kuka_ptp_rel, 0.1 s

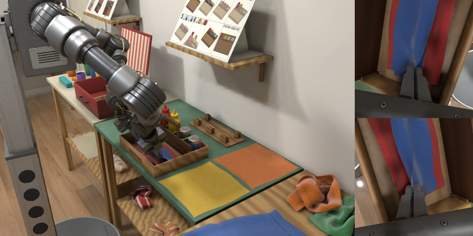R joints 47 51 -105 108 -15 -38 14, 393 -253 55, 34 24 -91, 92 13 38, 3. L joints 57 -12 -118 83 -63 -53 -79, 365 -67 54, 39 -7 -92, -92 -14 -38, 3. Torso joints 919. Base. Camera -45 -1450 842, 36 82 -44, 91 -42 -3

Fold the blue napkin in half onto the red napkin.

R: PTP_REL {A1 -0.57, A2 0.03, A3 -0.24, A4 -0.03, A5 1.34, A6 -0.22, A7 -1.04}
R: GRIP(0.0)
L: PTP_REL {A1 -0.68, A2 0.10, A3 0.15, A4 -0.17, A5 0.09, A6 -1.01, A7 -0.43}
L: GRIP(4.1)
